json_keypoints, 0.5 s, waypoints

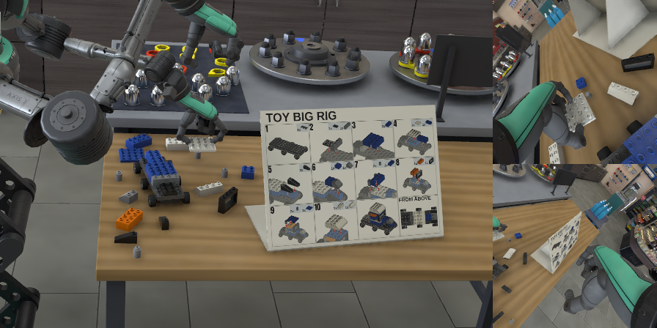R 500 -131 416, 0 0 -100, 96 29 0, 36, tips 15 12 112, 15 82 114, 6 43 74, -10 40 66, -21 39 59. L 525 226 77, 1 0 -100, -100 0 -1, 33, tips 16 -14 111, 16 -79 110, 6 -45 63, -10 -43 56, -22 -42 51. Base. Camera 344 -1588 969, 14 88 -46, 99 -12 8
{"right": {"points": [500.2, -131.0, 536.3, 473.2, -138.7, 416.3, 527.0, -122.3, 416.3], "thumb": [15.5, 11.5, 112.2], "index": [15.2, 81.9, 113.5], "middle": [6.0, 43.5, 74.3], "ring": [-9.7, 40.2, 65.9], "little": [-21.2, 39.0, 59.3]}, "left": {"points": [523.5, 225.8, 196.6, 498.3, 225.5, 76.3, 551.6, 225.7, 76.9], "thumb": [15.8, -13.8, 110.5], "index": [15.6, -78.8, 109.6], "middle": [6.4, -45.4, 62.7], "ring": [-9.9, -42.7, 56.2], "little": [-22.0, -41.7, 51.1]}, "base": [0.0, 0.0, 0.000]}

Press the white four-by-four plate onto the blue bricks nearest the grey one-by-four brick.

{"right": {"points": [499.5, -130.7, 536.5, 472.5, -138.7, 416.4, 527.4, -122.4, 416.6], "thumb": [15.4, 11.5, 112.2], "index": [15.2, 81.5, 112.9], "middle": [6.1, 43.7, 73.4], "ring": [-9.8, 40.6, 65.7], "little": [-20.8, 38.6, 58.8]}, "left": {"points": [438.7, 151.2, 198.6, 420.8, 148.2, 78.5, 458.1, 154.4, 78.7], "thumb": [16.5, -23.6, 108.5], "index": [16.8, -69.8, 107.2], "middle": [6.4, -45.4, 63.2], "ring": [-10.1, -42.2, 56.5], "little": [-21.8, -41.7, 50.8]}, "base": [0.0, 0.1, 0.000]}
